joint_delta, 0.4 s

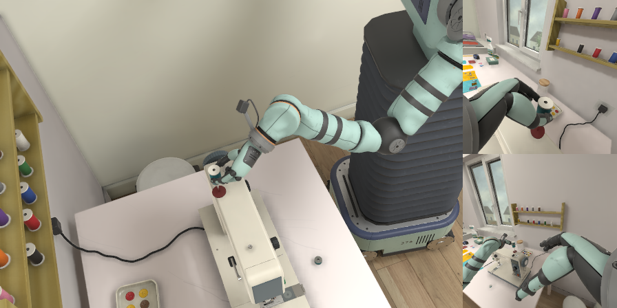R joints 69 67 -32 122 -109 63 -122, 419 -63 562, -11 75 -65, 96 25 13, 81, tips 13 -10 103, 18 89 104, 3 90 105. L joints 38 20 9 89 16 -84 118, 651 373 343, 77 -25 -58, -26 -96 6, 11, tips 13 -23 104, 13 -56 105, 5 -38 52. Torso joints 346. Camera 603 1044 1298, 0 -60 -80, -98 14 -11

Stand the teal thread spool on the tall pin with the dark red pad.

L483497492490483534501489t501481494i502518494m500500501
